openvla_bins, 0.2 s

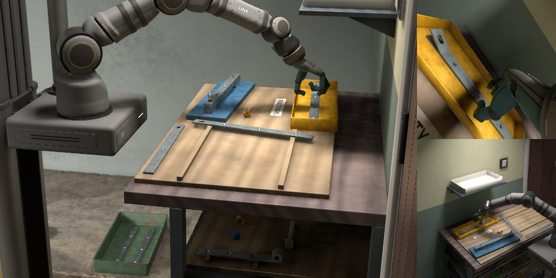R 286 -118 1933, 0 95 31, 100 1 -2, 19, tips 14 17 90, 14 62 92, 5 37 62. Base. Camera 622, 0 -94 -35

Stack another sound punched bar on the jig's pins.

100 137 99 131 82 111 61 128 128 128 128 128 128 128 128 128 128 128 128
